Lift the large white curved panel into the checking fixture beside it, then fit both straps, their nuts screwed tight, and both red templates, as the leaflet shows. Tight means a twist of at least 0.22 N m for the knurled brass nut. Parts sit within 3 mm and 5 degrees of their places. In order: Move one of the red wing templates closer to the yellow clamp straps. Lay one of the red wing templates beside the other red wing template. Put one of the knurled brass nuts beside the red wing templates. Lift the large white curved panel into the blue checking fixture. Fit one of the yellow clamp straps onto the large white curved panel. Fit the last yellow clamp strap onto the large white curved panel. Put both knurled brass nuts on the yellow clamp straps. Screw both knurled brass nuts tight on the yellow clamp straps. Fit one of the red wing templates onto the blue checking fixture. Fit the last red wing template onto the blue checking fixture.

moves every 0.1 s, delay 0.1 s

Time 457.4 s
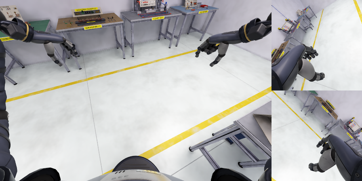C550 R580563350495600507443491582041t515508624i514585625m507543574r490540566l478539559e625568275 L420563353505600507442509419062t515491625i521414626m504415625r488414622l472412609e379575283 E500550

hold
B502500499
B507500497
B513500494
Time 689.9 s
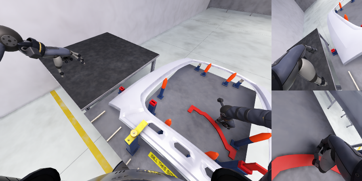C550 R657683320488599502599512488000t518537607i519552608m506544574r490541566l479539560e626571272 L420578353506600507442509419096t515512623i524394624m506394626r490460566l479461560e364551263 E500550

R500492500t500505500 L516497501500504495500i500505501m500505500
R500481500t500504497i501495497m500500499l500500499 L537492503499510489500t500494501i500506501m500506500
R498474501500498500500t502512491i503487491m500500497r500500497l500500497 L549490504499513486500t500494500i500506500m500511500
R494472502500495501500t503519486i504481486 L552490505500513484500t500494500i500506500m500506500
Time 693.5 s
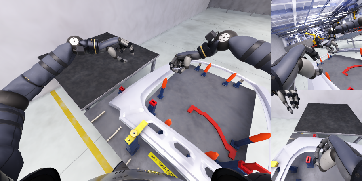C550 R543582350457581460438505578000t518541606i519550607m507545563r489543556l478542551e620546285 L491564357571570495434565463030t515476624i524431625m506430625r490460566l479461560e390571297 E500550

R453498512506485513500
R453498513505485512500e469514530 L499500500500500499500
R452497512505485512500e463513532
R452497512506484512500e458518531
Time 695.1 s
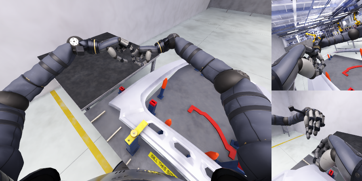C550 R500579362451572450414467538000t518541606i519550607m507545563r489543556l478542551e584562311 L491564357572569495434566463030t515476624i524431625m506430625r490460566l479461560e390571296 E500550

hold
hold
R508493505500501500500
R519489508499503498500
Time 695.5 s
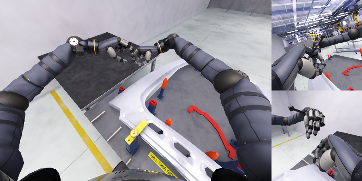C550 R502579363450572451414467539000t518541606i519550607m507545563r489543556l478542551e584562311 L491564357572569495434566463030t515476624i524431625m506430625r490460566l479461560e390571296 E500550

R533500503497508493500t502515489i503487490m500500502r500499502l500499501
R544516494495514488500t501505496i501497497m500500504r500499503l500499503
R549526488494518485500t500496500i499507500m500497508r500498508l501497506e552494472
R550530486494518485500t500497500i499506501m499499509r500499505l501498507e550491467
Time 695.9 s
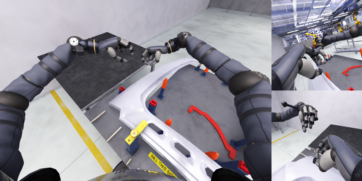C550 R519584361453576455419484556000t518541605i520552607m507544567r490541560l478540554e600559303 L490564357572569495434566463030t515476624i524431625m506430625r490460566l479461560e390571296 E500550

R549531485494518486500t500494501i499508501m499500507l501499505
R547530486494519486500r500500502
R547530486495519486500t500495500i499504500l500500501
R548530486495519486500t500496500i499503500r500500502
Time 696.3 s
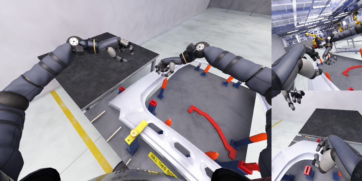C550 R540597355458582461437505578002t518535606i519560608m506544574r490541564l478539559e618557288 L491564357572569495434566463030t515476624i524431625m506430625r490460566l479461560e390571296 E500550

R548530485495519487500t500496500i499503500r500500502e525492468
R548530485496520487500t500496500i499504500e522491469
R547531486496520487500e519493470
R547530486496520488500t500497500i500503500
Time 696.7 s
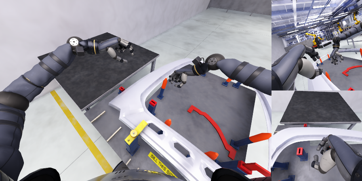C550 R561611349463587467466520592009t517530606i518564608m506544574r490540566l478539559e627554274 L490564357572569495434566463030t515476624i524431625m506430625r490460566l479461560e390571296 E500550

R547530486496521488500i500502500
R548531486497521488500t500497501i500503500
R548531486497521489500
R547530486498521490500t499496500i499503500
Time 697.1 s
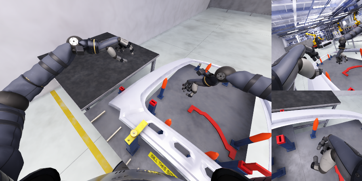C550 R583625343468591473501528596014t518527607i518567608m506544574r490540566l478539559e633554262 L490564357572569495434566463030t515476624i524431625m506430625r490460566l479461560e390571296 E500550

R547531486498522490500
R547531486498522490500t499497500i499503500
R547531485498522490500t500498500
R548531486499522491500t500497500i500503500
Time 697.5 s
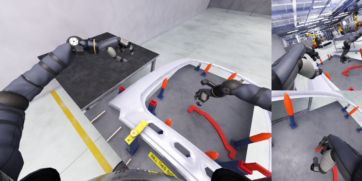C550 R603638337474594480536529589019t517524607i517570608m506544574r490540566l478539559e635555254 L491564357572569495434566463030t515476624i524431625m506430625r490460566l479461560e390571296 E500550

R548531486499523491500
R547530486499523492500t500497500i500503500e501501496
R547530486500523492500e500501499
R548531486500523492500t499497500i499503499
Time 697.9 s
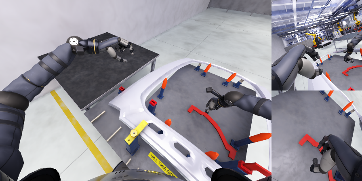C550 R625652331480597487567523571024t517520606i517574608m506544574r490540566l478539559e635557252 L490564357572569496434566463030t515476624i524431625m506430625r490460566l479461560e390571296 E500550

R549533485500523493500
R549533486501523494500t499497500i499503499
R544533487502523494500i500502500
R537533489501521494500
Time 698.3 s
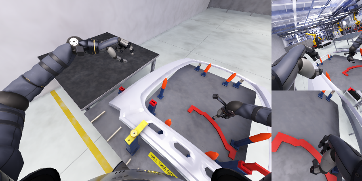C550 R646667324485599494589516543028t516517606i516577607m506544574r490540566l478539559e634562256 L490564357572570496434565463030t515476624i524431625m506430625r490460566l479461560e390571296 E500550

R523533493500513496500
R509530497
R502518499e494508512
R500506500e497501507
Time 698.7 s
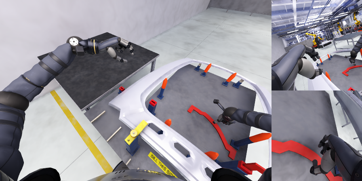C550 R652679322488599496594513533029t516517607i516577607m506544574r490540566l478539559e631568262 L490564357572570495434565463030t515476624i524431625m506430625r490460566l479461560e390571296 E500550

Re500501500
hold
hold
hold
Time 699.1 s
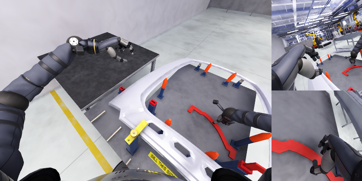C550 R652679322488599496594512533029t516517607i516577607m506544574r490540566l478539559e631568262 L490564357572569495434566463030t515476624i524431625m506430625r490460566l479461560e390571296 E500550

hold
R500510500
R499519500
R499520500
R500516500
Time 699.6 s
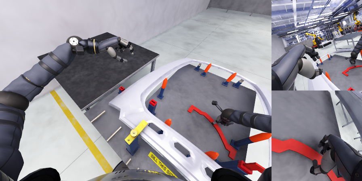C550 R652684322488599496594513533029t516517607i516577607m506544574r490540566l478539559e629572265 L491564357572569495434566463030t515476624i524431625m506430625r490460566l479461560e390571296 E500550

R500513500
R500511500
hold
R499504499500500500500
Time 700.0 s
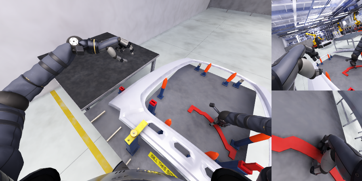C550 R653689323489599496594512533028t516517607i517576606m506544574r490540566l478539559e627575267 L491564357572569496434566463030t515476624i524431625m506430625r490460566l479461560e390571297 E500550

Ri499502502
hold
Rt501504500i500498502
Rt501505500i500496502
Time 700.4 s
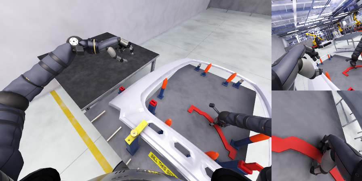C550 R653689323489599497594511533028t516517607i516576606m506544574r490540566l478539559e627575267 L491564357572569496434566463030t515476624i524431625m506430625r490460566l479461560e390571297 E500550

hold
R498503499t500499500i500496501
Ri500496501
Ri501496501
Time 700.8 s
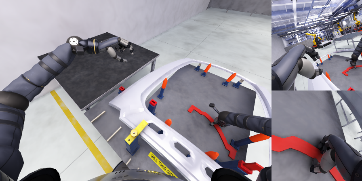C550 R653689323489599497594511533024t516519607i517571607m506544574r490540566l478539559e627575267 L491564357572569495434566463030t515476624i524431625m506430625r490460566l479461560e390571297 E500550

Ri500496501
Ri500496501
Ri500496501
Ri500496501
Rt500503499i500499500
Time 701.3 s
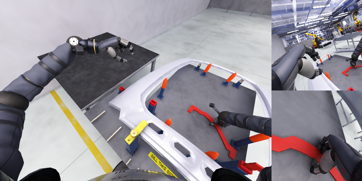C550 R653689323489599497594511533022t516518607i517567607m506544574r490540566l478539559e627575267 L491564357572569496434566463030t515476624i524431625m506430625r490460566l479461560e390571297 E500550

Rt501510498i501493498m500500498r500500498l501501499
Rt501517496i502487494m501500497r500500497l501501497
Ri503486494
Rt502517494i503483492m500500497r500500497l501500497
Rt502518494i504482492m500500497r500500497
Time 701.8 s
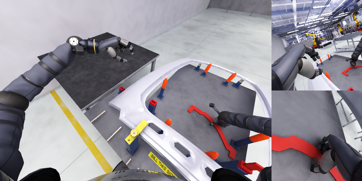C550 R653689323489599496594512533020t516521607i518568607m507544571r490541563l479540557e627575267 L491564357572569496434566463030t515476624i524431625m506430625r490460566l479461560e390571297 E500550

R499504500i503481491m500500497l500500498
Rt501519493m500500497r500501497l500500498
Ri502480490m500500497l500501498
hold
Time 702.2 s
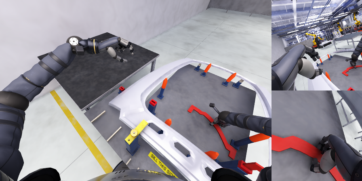C550 R652689323488599496594512533019t516522607i517568608m506544567r490541560l479540554e627575267 L491564357572569496434566463030t515476624i524431625m506430625r490460566l479461560e390571297 E500550

Rt502520492i504479489m500500497r500501498l500501498
hold
Rt502521491i503478488m500501498r500501498
R498501501
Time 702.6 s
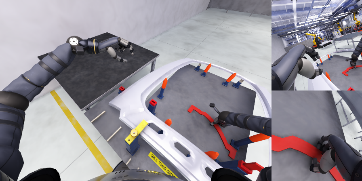C550 R653689323488599497594512532019t518522607i523568608m506544564r490542557l478541552e627575267 L491564357572569496434566463030t515476624i524431625m506430625r490460566l479461560e390571297 E500550

R499498500
R500494499e502493499
R501489499m500500499r500501499l500501499e503489499
R500486500e505491495
